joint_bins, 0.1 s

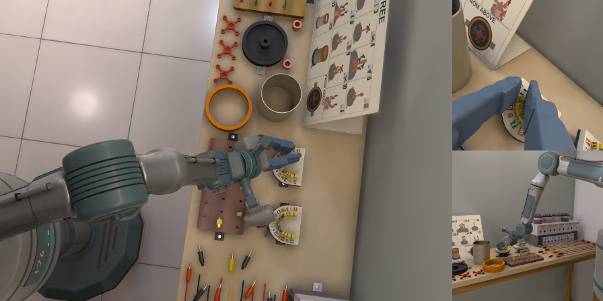R joints -25 67 95 5 -37 168, 719 306 68, 77 30 -56, 45 -88 14, 11. Torso joints 380. Base. Camera 559 135 1301, 0 13 -99, 99 13 1

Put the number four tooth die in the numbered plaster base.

128 128 128 128 128 128 43 128 128 128 128
